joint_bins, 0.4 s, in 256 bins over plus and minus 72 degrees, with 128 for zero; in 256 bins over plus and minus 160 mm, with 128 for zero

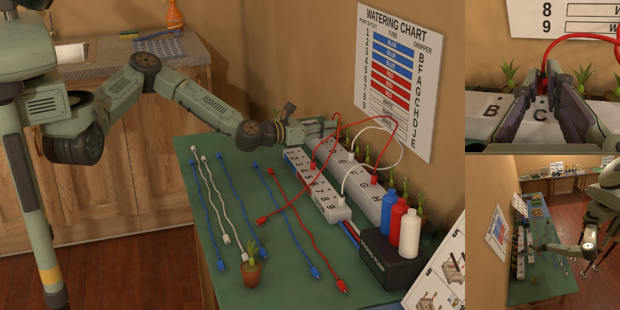R joints -51 102 113 111 11 -53 61, 926 -22 107, 99 -10 -8, -10 -99 1, 11. Torso joints 603. Base. Camera 133 -1215 720, 34 83 -44, 91 -41 -6

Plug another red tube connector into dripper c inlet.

129 126 129 127 130 128 128 0 128 128 128 128
